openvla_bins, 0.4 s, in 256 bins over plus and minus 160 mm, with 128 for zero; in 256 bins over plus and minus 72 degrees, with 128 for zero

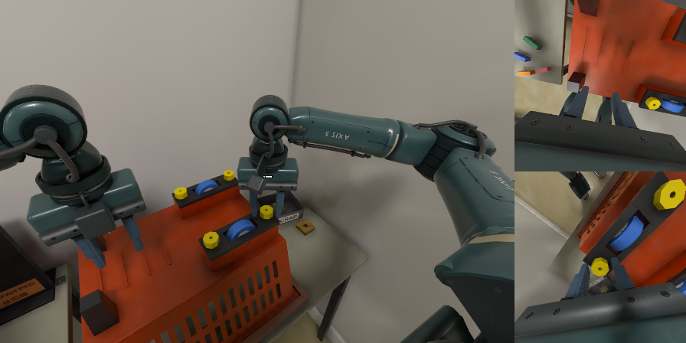R 20 83 492, 0 83 56, -100 -2 3, 40. L -213 120 349, 0 82 57, 82 -33 47, 42. Base. Camera 664, 0 -82 -57

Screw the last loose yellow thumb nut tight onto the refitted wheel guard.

128 126 126 128 128 128 115 128 128 128 128 128 128 97 128 128 128
